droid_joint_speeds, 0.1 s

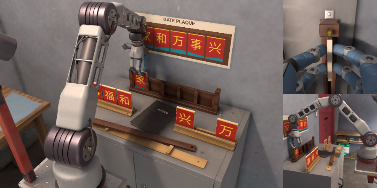R joints -11 38 81 0 61 10, 900 128 123, 0 0 -100, 100 2 0, 7, tips 18 -11 146, 18 12 146, -18 11 146, -18 -12 146. Torso joints 435. Base. Camera -154 -545 837, 70 44 -56, 50 -86 -6

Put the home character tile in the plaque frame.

[0.00, -0.16, 0.01, 0.00, 0.16, 0.00, 0.89, 0.000, -0.036, 0.001, 0.000, 0.032, 0.000, 0.000, 0.037, 0.000, 0.000, -0.033, 0.000, 0.000, 0.000, 0.000, 0.00]
